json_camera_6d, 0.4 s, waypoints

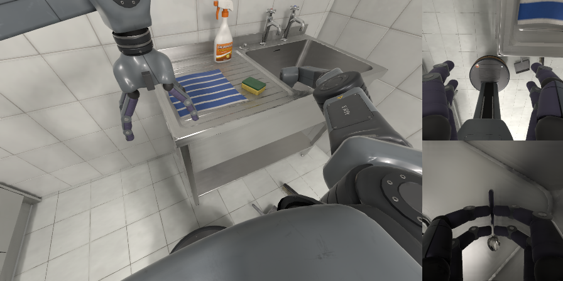R 456 -179 993, 23 58 78, -57 73 -38, 2, tips 22 -11 156, 22 10 156, -22 10 156, -22 -10 156. L -134 -56 418, 0 62 78, 91 -32 26, 151, tips 22 88 176, 22 -88 176, -22 -88 176, -22 88 176. Camera 1312, 0 -62 -78
{"right": {"position": [0.456, -0.179, 0.993], "rotation": [0.793, 0.358, -0.494, -0.565, 0.734, -0.376], "gripper": 0.002, "thumb": [0.022, -0.011, 0.156], "index": [0.022, 0.010, 0.156], "middle": [-0.022, 0.010, 0.156], "ring": [-0.022, -0.010, 0.156]}, "left": {"position": [-0.134, -0.056, 0.418], "rotation": [-0.411, -0.714, 0.566, 0.912, -0.322, 0.255], "gripper": 0.151, "thumb": [0.022, 0.088, 0.176], "index": [0.022, -0.088, 0.176], "middle": [-0.022, -0.088, 0.176], "ring": [-0.022, 0.088, 0.176]}}

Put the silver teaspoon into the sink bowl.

{"right": {"position": [0.456, -0.170, 1.004], "rotation": [0.793, 0.358, -0.493, -0.565, 0.735, -0.375], "gripper": 0.000, "thumb": [0.022, -0.007, 0.153], "index": [0.022, 0.005, 0.154], "middle": [-0.022, 0.005, 0.153], "ring": [-0.022, -0.005, 0.153]}, "left": {"position": [-0.135, -0.049, 0.429], "rotation": [-0.411, -0.714, 0.566, 0.911, -0.323, 0.255], "gripper": 0.151, "thumb": [0.022, 0.088, 0.176], "index": [0.022, -0.088, 0.176], "middle": [-0.022, -0.088, 0.176], "ring": [-0.022, 0.088, 0.176]}}
